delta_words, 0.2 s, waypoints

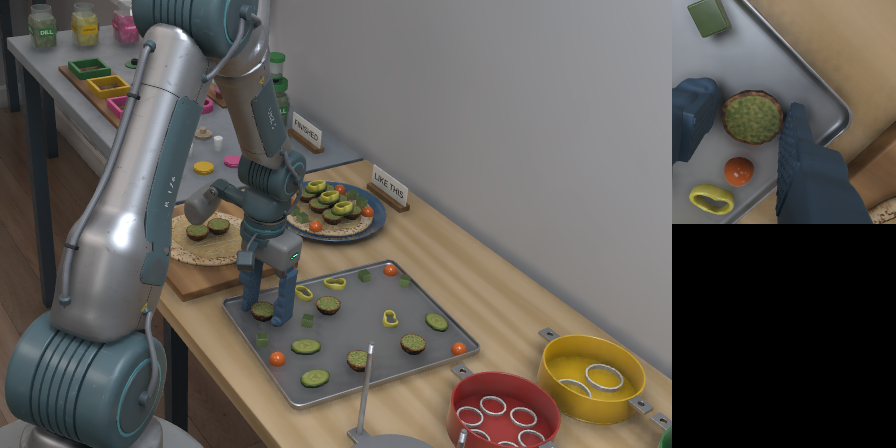R -56 844 1135, -7 100 5, -84 -9 54, 46. Base. Camera 868, 5 52 85, 100 -9 0

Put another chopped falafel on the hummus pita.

R down 2 B500500500
